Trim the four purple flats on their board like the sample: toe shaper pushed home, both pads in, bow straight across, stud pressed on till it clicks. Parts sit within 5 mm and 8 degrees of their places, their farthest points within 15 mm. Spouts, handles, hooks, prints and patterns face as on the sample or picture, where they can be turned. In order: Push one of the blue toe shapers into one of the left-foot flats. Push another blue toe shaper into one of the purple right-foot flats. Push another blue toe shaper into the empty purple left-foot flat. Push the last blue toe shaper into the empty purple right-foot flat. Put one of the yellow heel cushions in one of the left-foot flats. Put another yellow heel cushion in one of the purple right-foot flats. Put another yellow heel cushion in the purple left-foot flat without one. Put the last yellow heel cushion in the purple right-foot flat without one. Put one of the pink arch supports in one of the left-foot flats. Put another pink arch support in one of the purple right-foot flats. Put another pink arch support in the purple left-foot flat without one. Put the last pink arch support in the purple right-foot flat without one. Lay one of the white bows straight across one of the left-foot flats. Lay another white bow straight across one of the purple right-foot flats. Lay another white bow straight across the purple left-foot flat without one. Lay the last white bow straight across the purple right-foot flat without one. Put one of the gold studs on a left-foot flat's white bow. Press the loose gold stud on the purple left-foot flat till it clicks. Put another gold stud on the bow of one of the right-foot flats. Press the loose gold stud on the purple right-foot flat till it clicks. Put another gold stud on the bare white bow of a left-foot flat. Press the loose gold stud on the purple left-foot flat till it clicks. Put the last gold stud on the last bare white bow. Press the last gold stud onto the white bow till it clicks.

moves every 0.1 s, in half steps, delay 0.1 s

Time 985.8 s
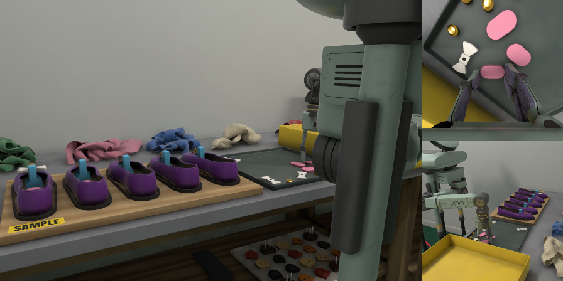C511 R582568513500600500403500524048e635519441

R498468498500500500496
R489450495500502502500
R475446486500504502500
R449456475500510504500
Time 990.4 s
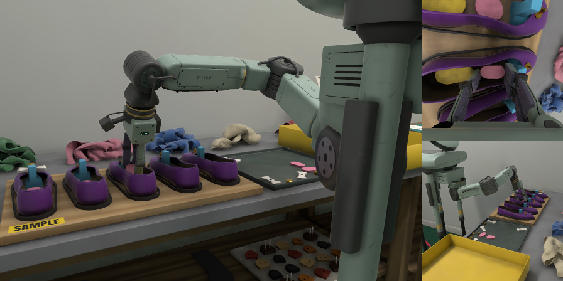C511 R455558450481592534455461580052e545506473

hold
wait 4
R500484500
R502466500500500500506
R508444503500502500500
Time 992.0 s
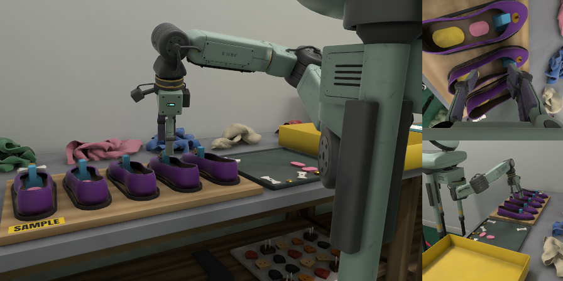C511 R479545459494595532484468593059e567501473

R592502536490538499500
R592502538490540499500
R590502536490540499500
R590502536492538501500
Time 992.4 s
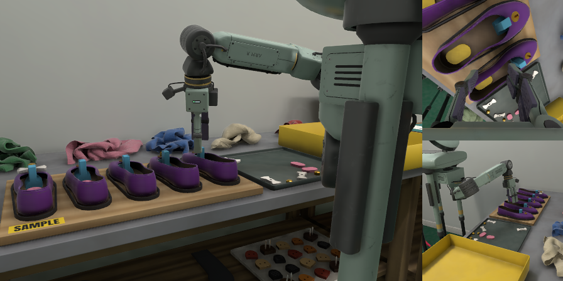C511 R498545467502597525511475596059e585502471

R592504536492538501500e588500470
R592504536492538501500e588486457
R592506536492540501500e584492456
R588508534492538503500
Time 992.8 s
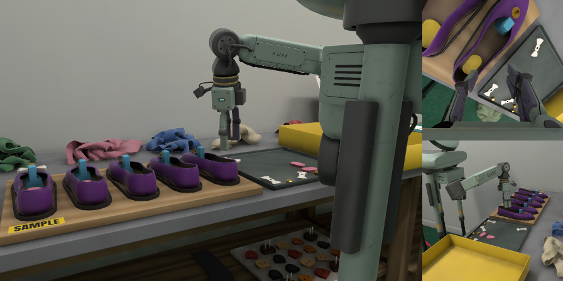C511 R517546474507598518537481591059e603502463

R588512534492538505500
R588514534492538505500
R588514536492538505500
R588516536492538505500e563492442
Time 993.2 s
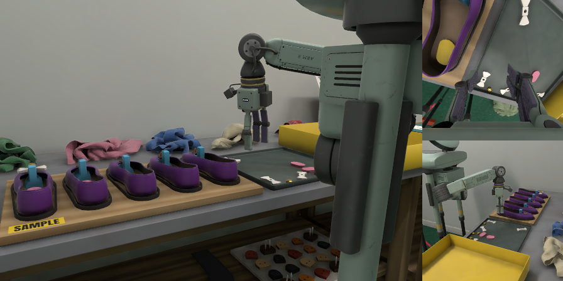C511 R535548481507599510561487578059e618507455

R588516534494538505500e558488438
R592516534496538504500e555502443
R588516536495538507500e548520453
R588516536495538507500
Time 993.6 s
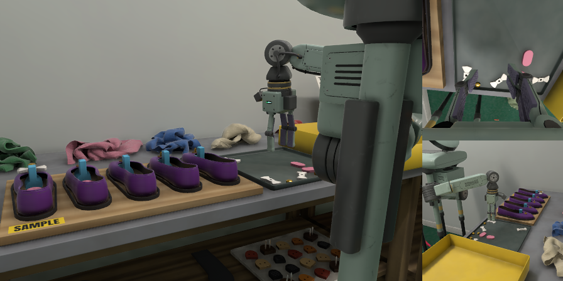C511 R553552488505600504580493559059e630508443

R586518534497536506500
R577524525499532506500
R560530516498526504500
R538534502498516502500
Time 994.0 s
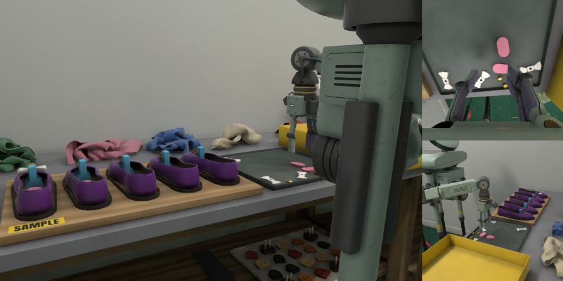C511 R570556494500600500593499538059e637512435

R518532494
R505520493
hold
R500500500
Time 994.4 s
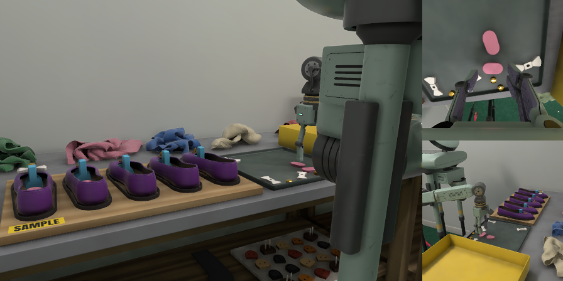C511 R574561494500600500594500533059e639515433

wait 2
R500512500
R500524500500502500500
R500530500
R500528500
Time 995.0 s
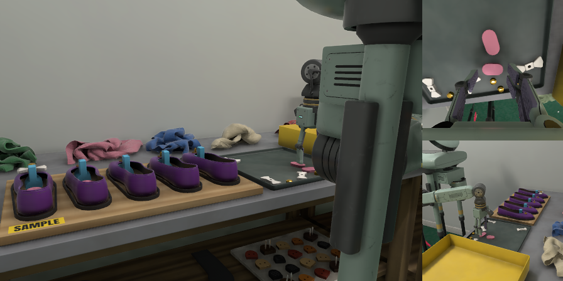C511 R574564494500600500594500533059e639516433

R500520500
R500514500500500500485
R500510500
hold
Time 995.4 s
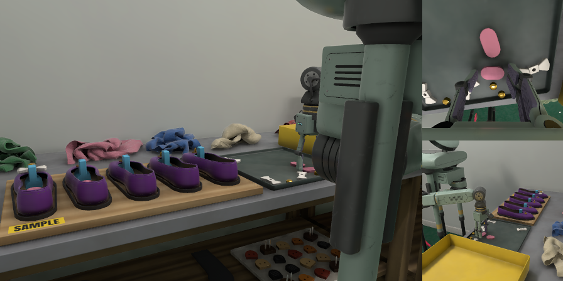C511 R574568494500600500594500533058e640518433

hold
hold
hold
hold
